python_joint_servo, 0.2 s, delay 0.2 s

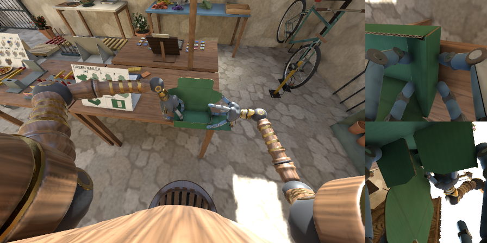R joints 75 36 -85 97 113 -67 -105, 645 -132 910, 17 97 -16, -44 22 87, 195, tips 0 -109 178, 114 0 177, 0 113 177, -114 0 177. L joints 48 81 -106 110 83 -59 16, 636 102 848, 6 -35 -94, -69 66 -29, 69, tips 0 44 179, 46 -1 179, 0 -45 179, -44 0 179. Torso joints 308. Base. Camera 106 7 1541, 56 6 -83, 10 -99 0
right.servo_j([1.314, 0.632, -1.485, 1.696, 1.968, -1.167, -1.826])
right.gripper.move(0.195)
right.move_thumb(0.000, -0.109, 0.178)
right.move_index(0.114, 0.000, 0.177)
right.move_middle(0.000, 0.113, 0.177)
right.move_ring(-0.114, 0.000, 0.177)
left.servo_j([0.845, 1.416, -1.844, 1.914, 1.441, -1.027, 0.277])
left.gripper.move(0.069)
left.move_thumb(0.000, 0.044, 0.179)
left.move_index(0.046, -0.001, 0.179)
left.move_middle(0.000, -0.045, 0.179)
left.move_ring(-0.044, 0.000, 0.179)
torso.move(0.308)
base.move(0.000, 0.000, 0.000)

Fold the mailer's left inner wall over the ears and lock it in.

right.servo_j([1.305, 0.624, -1.485, 1.676, 1.986, -1.176, -1.820])
right.move_thumb(0.000, -0.119, 0.174)
right.move_index(0.111, 0.000, 0.177)
left.servo_j([0.717, 1.481, -1.892, 1.895, 1.355, -1.147, 0.436])
left.gripper.move(0.054)
left.move_thumb(0.000, 0.037, 0.177)
left.move_index(0.034, 0.000, 0.176)
left.move_middle(0.000, -0.035, 0.176)
left.move_ring(-0.034, 0.000, 0.176)
